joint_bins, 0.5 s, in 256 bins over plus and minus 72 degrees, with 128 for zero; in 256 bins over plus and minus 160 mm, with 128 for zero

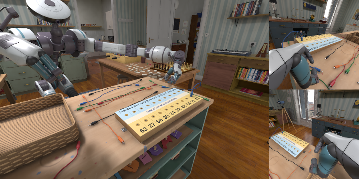R joints 119 71 -67 108 90 -61 47, 763 -308 242, 0 48 -88, 100 -1 0, 11, tips 24 36 133, 26 81 135, 8 54 93. L joints 114 42 -76 40 132 -83 -34, 893 369 40, -42 -49 -77, -76 64 1, 11, tips 24 -36 134, 26 -81 135, 9 -54 93. Torso joints 281. Camera 1193 -467 372, -53 74 -41, 82 58 -2

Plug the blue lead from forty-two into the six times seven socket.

128 128 128 128 128 128 128 23 128 128 128 128 128 128 128 128 128 128 128 128 127 128 128 128 24 128 128 128 128 128 128 128 128 128 128
